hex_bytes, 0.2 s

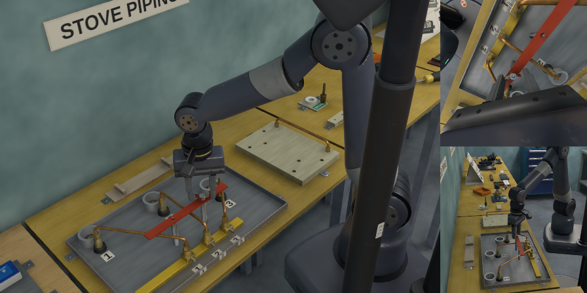R -79 744 845, -1 100 0, -100 0 -9, 40. Base. Camera 842, -3 59 81, 100 5 0

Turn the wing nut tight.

80A7FF7FC8038092B4A26800800800
